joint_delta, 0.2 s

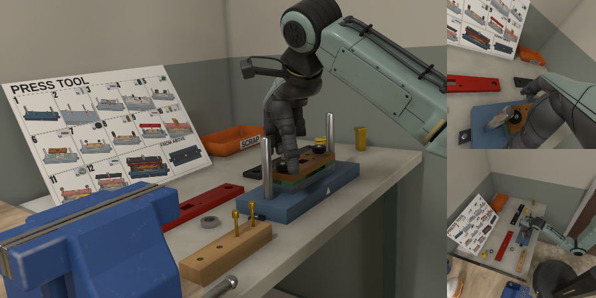R joints -51 -4 130 -26 -97 35, 396 273 95, 1 0 -100, 99 10 1, 115, tips 20 -13 147, 31 123 150, 8 126 150, -13 48 80. Torso joints 688. Base. Camera -358 383 306, 97 0 -24, -2 -100 -8

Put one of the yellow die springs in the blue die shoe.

R503521524499460477498t499504501i500499500m500499500r500500500 B500500500
